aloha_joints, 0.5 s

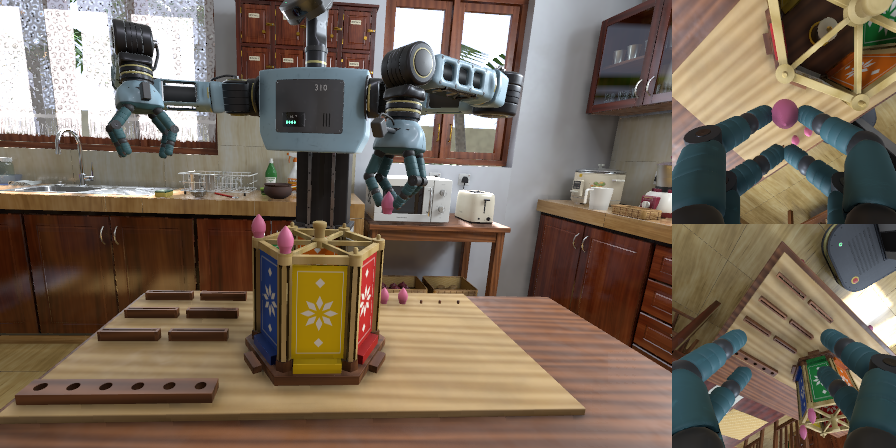R joints 80 69 -69 115 -87 93 81, 445 -257 342, 10 13 -99, -82 57 0, 60, tips 19 -38 131, 19 38 131, -19 38 131, -19 -38 131. L joints 83 62 -83 107 -94 88 -69, 472 260 274, 5 -3 -100, -42 -91 1, 17, tips 19 17 130, 19 -16 131, -19 -6 127, -19 7 127. Torso joints 819. Base. Camera 1070 273 347, -96 -18 -20, -20 98 4
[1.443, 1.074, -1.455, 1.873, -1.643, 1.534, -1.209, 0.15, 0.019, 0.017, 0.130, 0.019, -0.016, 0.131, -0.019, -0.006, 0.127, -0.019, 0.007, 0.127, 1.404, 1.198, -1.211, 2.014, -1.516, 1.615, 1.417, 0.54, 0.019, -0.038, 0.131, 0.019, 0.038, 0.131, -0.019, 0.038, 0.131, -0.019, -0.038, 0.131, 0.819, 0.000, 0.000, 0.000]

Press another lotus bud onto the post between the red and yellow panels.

[1.453, 0.645, -1.459, 1.251, -1.686, 1.510, -1.403, 0.02, 0.019, 0.008, 0.127, 0.019, 0.000, 0.124, -0.019, -0.001, 0.125, -0.019, 0.002, 0.125, 1.404, 1.201, -1.210, 2.019, -1.514, 1.615, 1.418, 0.54, 0.019, -0.039, 0.131, 0.019, 0.039, 0.131, -0.019, 0.039, 0.130, -0.019, -0.039, 0.131, 0.819, 0.000, 0.000, 0.000]
